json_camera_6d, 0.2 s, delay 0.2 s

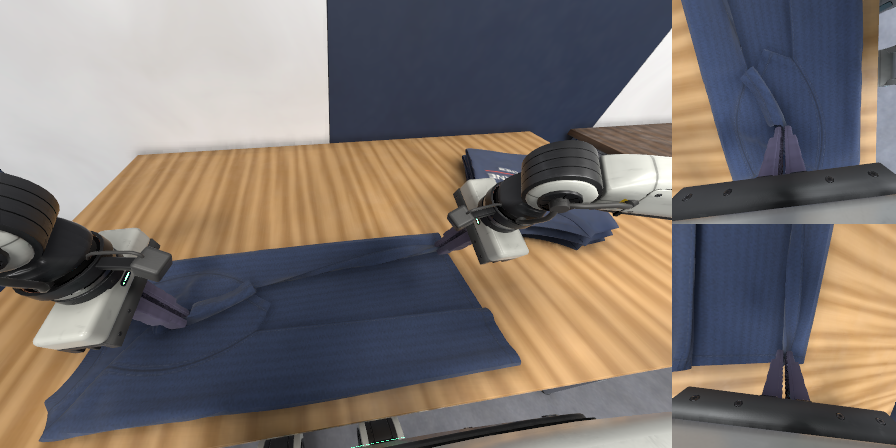R 233 49 487, -5 39 92, -13 -91 38, 5. L -264 156 372, -2 61 79, 14 79 -60, 5. Base. Head -8 45. Camera 408, 0 -71 -71
{"right": {"position": [0.233, 0.049, 0.487], "rotation": [-0.990, 0.101, -0.100, -0.133, -0.914, 0.384], "gripper": 0.005}, "left": {"position": [-0.264, 0.156, 0.372], "rotation": [0.990, -0.103, 0.098, 0.142, 0.788, -0.599], "gripper": 0.005}, "base": [0.000, 0.000, 0.000], "head": [-0.141, 0.787]}

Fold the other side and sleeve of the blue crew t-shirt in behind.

{"right": {"position": [0.233, 0.049, 0.487], "rotation": [-0.990, 0.102, -0.100, -0.133, -0.914, 0.383], "gripper": 0.028}, "left": {"position": [-0.264, 0.154, 0.372], "rotation": [0.990, -0.100, 0.102, 0.143, 0.726, -0.673], "gripper": 0.055}, "base": [0.000, 0.000, 0.000], "head": [-0.140, 0.787]}
